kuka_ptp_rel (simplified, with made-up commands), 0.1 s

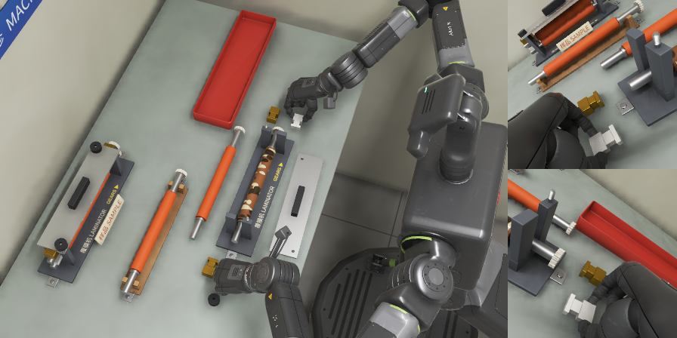R joints 122 72 -124 135 -130 58 -102, 432 -247 19, 0 11 -99, 100 -1 0, 11, tips 15 29 124, 15 65 125, 6 45 63, -10 43 56, -22 42 50. L joints 120 73 -122 135 51 -58 76, 432 250 18, -1 -11 -99, -100 0 1, 12, tips 15 -27 124, 15 -63 125, 7 -45 62, -10 -43 56, -22 -42 51. Torso joints 180. Base. Camera 219 784 1456, 16 -49 -85, -95 -33 1

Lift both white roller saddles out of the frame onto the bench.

R: PTP_REL {A1 -0.13, A2 -0.01, A3 -0.06, A4 0.02, A5 -0.19, A6 -0.04, A7 0.12}
R: GRIP(0.0)
L: PTP_REL {A1 -0.17, A2 -0.12, A3 -0.03, A4 -0.15, A5 -0.14, A6 0.13, A7 0.08}
L: GRIP(0.0)
